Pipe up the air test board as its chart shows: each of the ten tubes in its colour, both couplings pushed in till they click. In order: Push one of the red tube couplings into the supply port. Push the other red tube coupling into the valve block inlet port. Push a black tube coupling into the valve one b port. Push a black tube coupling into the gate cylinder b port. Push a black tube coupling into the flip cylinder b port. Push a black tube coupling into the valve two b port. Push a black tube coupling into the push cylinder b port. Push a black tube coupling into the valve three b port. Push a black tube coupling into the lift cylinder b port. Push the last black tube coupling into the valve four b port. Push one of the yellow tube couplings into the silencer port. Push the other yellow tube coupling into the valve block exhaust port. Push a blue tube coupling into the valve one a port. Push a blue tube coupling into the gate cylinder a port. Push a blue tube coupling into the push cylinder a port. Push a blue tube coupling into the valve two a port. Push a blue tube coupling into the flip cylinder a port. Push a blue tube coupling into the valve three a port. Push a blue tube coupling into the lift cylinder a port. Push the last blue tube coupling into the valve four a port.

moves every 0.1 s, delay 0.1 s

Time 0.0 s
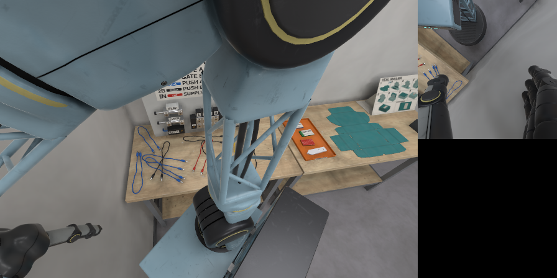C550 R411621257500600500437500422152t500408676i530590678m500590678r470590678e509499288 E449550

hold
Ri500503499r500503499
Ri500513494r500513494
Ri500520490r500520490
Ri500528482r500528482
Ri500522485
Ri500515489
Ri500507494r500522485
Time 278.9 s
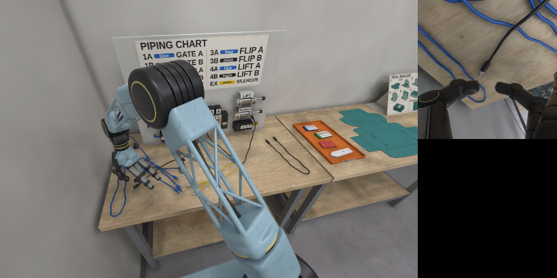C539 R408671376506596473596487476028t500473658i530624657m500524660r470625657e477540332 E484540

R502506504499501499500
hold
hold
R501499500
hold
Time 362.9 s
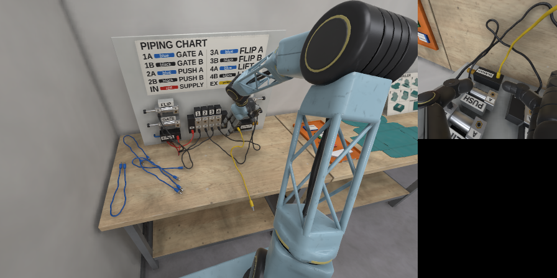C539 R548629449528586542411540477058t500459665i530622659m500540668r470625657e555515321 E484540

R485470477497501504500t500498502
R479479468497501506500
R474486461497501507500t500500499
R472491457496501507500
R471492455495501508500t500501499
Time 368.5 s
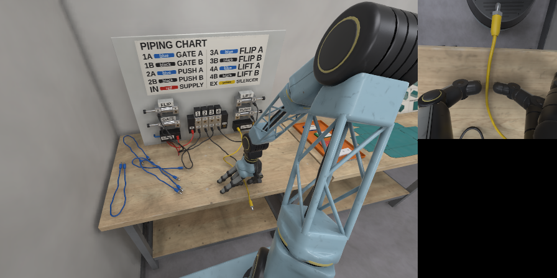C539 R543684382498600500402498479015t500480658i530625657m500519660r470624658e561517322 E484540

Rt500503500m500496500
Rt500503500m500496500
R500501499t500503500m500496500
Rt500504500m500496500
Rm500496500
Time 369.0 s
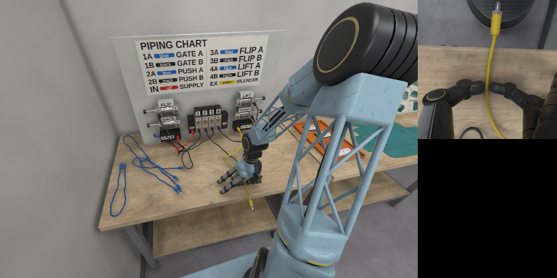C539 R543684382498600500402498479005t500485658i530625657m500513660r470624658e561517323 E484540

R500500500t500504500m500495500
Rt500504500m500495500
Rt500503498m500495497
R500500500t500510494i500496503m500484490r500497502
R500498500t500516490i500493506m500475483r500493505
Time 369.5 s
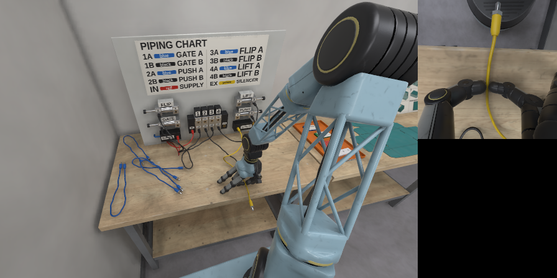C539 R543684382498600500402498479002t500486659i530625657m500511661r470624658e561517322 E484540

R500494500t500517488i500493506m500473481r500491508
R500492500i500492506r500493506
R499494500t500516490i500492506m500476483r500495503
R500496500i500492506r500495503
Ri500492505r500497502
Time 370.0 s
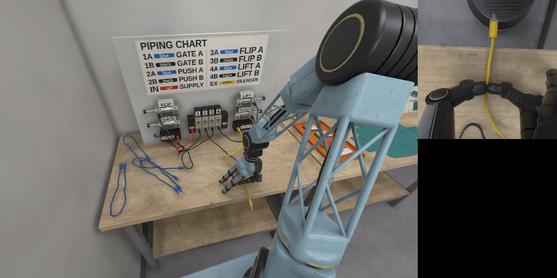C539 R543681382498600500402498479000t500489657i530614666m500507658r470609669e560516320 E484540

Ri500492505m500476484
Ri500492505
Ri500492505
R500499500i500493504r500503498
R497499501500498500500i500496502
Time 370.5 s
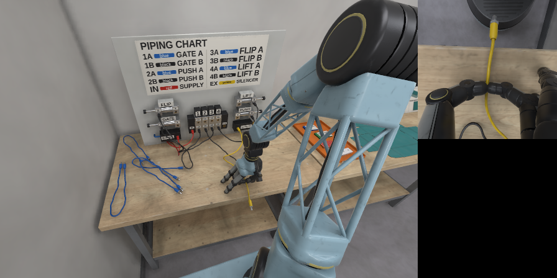C539 R543681382498600500402498479000t500489657i530602673m500507658r470605672e560515320 E484540

R493500503500495500500
R488500506500491500500i500499500
R482500509500487500500i500498501
R476499511500483500500i500498501
R471499513500480500500i500497501
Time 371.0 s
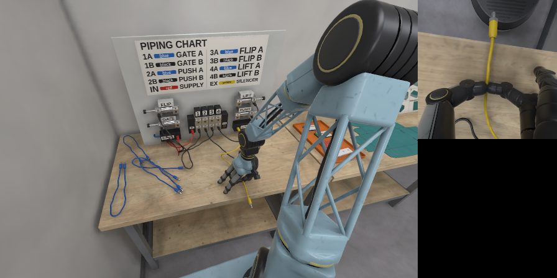C539 R537680385498600499407498463000t500489657i530598675m500507658r470605672e559517323 E484540

R469500513500479500500i500498500
R468500513500478501500
R468500511500478501500i500499500
R468500510501479500500
R469501508501480500500
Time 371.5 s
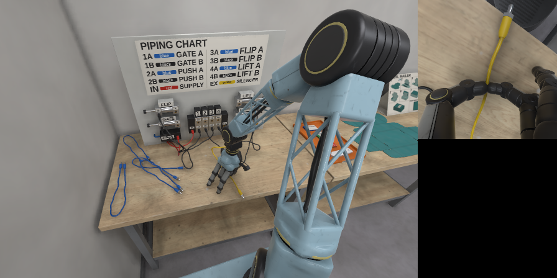C539 R519680392498600498430498429000t500489657i530595676m500507658r470605672e557521332 E484540

R471502507500481501500
R478504505500485501500
R484504505501490500500
R490504503501494500500
R496505501r500503498
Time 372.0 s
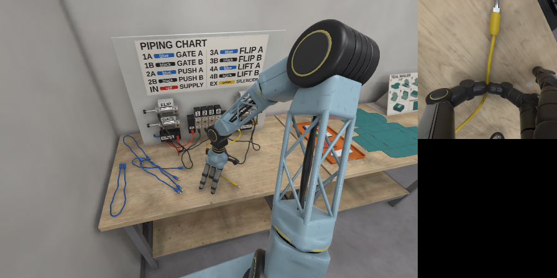C539 R507681395499600498453498412000t500489657i530597675m500507658r470606672e556525338 E484540

R500505500501500500500t500510493i500503499m500483489r500505496
Rt500497498i500512494m500500497r500514490
Rt500487502i500523486m500514501r500513491
Rt500485502i500515491m500517502
Rt500486502i500517487m500516502
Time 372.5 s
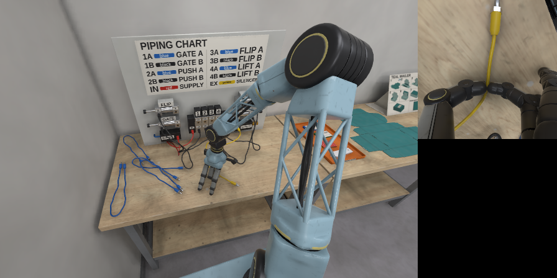C539 R507683395499600497454497411008t500483657i530613666m500514659r470616665e556526339 E484540

Rt500493500m500508501r500508493
Ri500507494m500502500
R500499500t500501500i500502498m500498500
R500494500t500498500m500501500
R500488500t500499500m500501500
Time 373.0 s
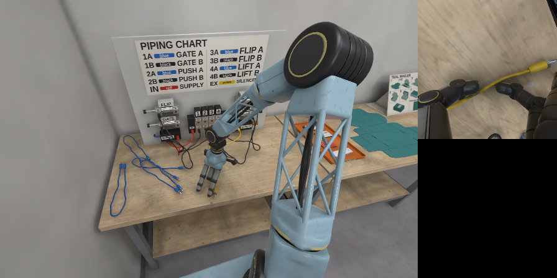C539 R507682395499600498453498411027t500473658i530625657m500525660r470624657e556525338 E484540

R500485500t500496500m500504500
R500486500t500499500m500501500
R500492500t500496500m500504500
Rt500493500m500506500
Rt500490504m500509503
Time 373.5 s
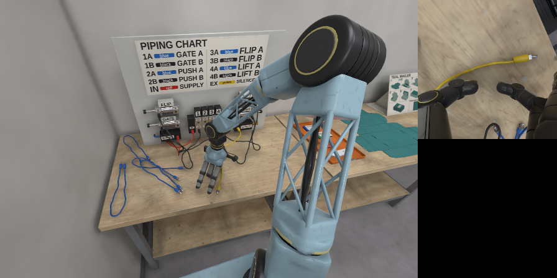C539 R507676395499600499454498411034t500470657i530625657m500528660r470624657e556522334 E484540

Rt500488509m500511508
Rt500489512m500512513
Rt500488515m500508513
Rt500488511m500511510
Rt500489506m500509505
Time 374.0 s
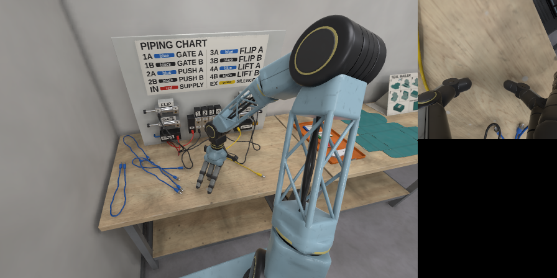C539 R507677395499600498453498411067t500453672i530625657m500544674r470624657e556522334 E484540

hold
Rt500497500
hold
hold
hold
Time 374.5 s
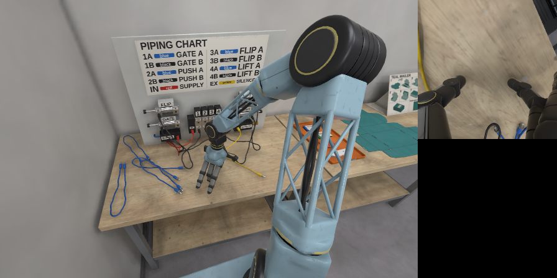C539 R507676395499600498453498412084t500444676i530625657m500552678r470624657e556522334 E484540

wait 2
R500495500
R500489500500502500500t500501500m500498500
R503482498499507499500t500505500m500495500
R505476497498514498500t500508497m500491495
R508470496498525497500t500511492m500489490
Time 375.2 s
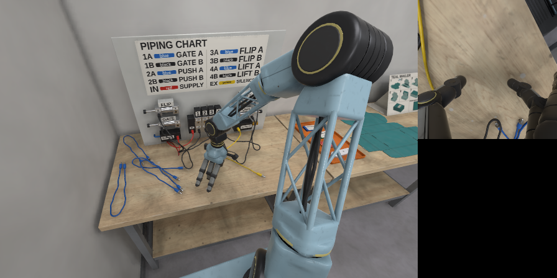C539 R508671394500600498447498415079t500447676i530625657m500550678r470624657e555519328 E484540

R512468494496534497500t500512487m500489486
R514469493495540497500t500512484m500490487
R516472493494543497500t500511488m500490491
R517477492494545498500t500508493m500490496
R517483492495546499500m500490499
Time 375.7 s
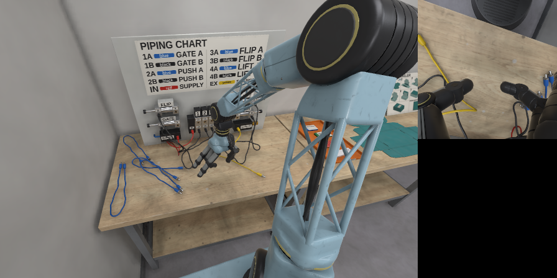C539 R515654391500599490405497470043t500465659i530625657m500532661r470625657e550512314 E484540

R518489492497545500500t500503500m500495500
R517495491498545501500t500503501m500496500
R517498491499546501500t500505502
R518500491500546500500t500504500m500498499
R517500490501545499500t500507498i500496504m500492496r500496503
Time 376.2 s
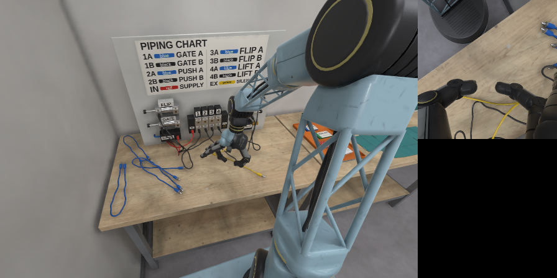C539 R524650386489599491417496555029t500471658i530625657m500524660r470625657e547508304 E484540

R515500490502544498500t500502500i500500501m500499500r500500499
R513501492503539496500t500501499i500499501m500497499r500499500
R512501493503534494500t500500501i500501499m500504502r500503498
R510501494502531493500
R509501494502528492500i500503497
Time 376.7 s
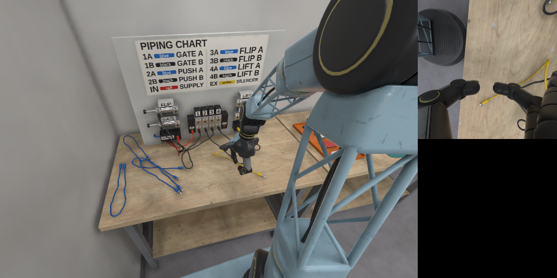C539 R532651382493600503478496597024t500474657i530622659m500521659r470625657e543505293 E484540

R508501495501526491500
R507502495500525491500
R507506496499525491500
R508510496498526491500
R507514497498523492500e503505521
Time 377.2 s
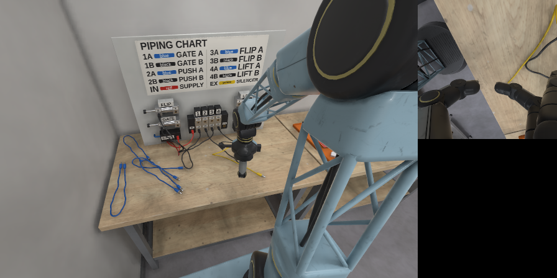C539 R537653379510599502527495596025t500474658i530622659m500523660r470625657e541505295 E484540

R506519498498518494500
R504521498498512496500i500504496
R501518499
R500513499
hold
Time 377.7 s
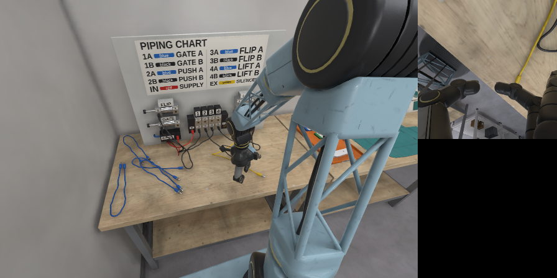C539 R539662378517598496549495587025t500474658i530622659m500523660r470625657e542508306 E484540

hold
hold
hold
R504496502
R508490504500501500500
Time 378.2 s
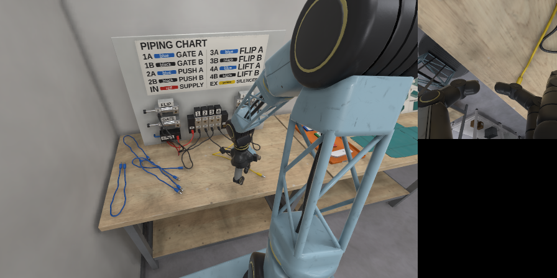C539 R539663378517598496549495587025t500474658i530622659m500523660r470625657e542508305 E484540

R515482506
R523477509500501500500
R532478513500501499500
R538484516500502499500
R540498518500502500500
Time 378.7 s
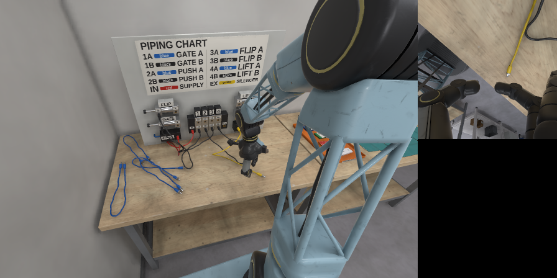C539 R551653384518598496551494586025t500474658i530622659m500523660r470625657e545507301 E484540

R540512516500502500500
R535521514
R527523511500501499500
R517519507
R510514504
